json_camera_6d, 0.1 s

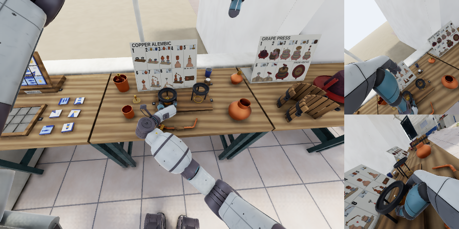R -29 -79 771, -6 -55 83, 100 -5 4, 21, tips 21 30 153, 22 88 155, 9 54 79. L 131 -270 284, 0 58 82, -9 81 -58, 119, tips 21 14 152, 30 -130 154, 6 -130 154. Base. Head 5 55. Camera 624, 0 -58 -82
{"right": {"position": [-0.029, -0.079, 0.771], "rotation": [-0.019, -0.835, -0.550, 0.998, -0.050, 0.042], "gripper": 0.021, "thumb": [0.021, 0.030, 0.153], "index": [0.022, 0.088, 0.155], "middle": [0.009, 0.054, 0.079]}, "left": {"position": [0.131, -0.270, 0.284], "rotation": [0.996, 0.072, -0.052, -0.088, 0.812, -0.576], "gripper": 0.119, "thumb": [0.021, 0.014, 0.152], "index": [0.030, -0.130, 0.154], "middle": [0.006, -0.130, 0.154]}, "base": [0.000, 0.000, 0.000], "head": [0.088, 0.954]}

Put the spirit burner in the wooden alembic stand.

{"right": {"position": [-0.030, -0.087, 0.778], "rotation": [-0.019, -0.854, -0.520, 0.998, -0.049, 0.043], "gripper": 0.006, "thumb": [0.022, 0.038, 0.151], "index": [0.023, 0.078, 0.153], "middle": [0.009, 0.056, 0.078]}, "left": {"position": [0.131, -0.270, 0.284], "rotation": [0.996, 0.072, -0.052, -0.089, 0.812, -0.576], "gripper": 0.119, "thumb": [0.021, 0.014, 0.152], "index": [0.030, -0.130, 0.154], "middle": [0.006, -0.130, 0.154]}, "base": [0.000, 0.000, 0.000], "head": [0.088, 0.954]}
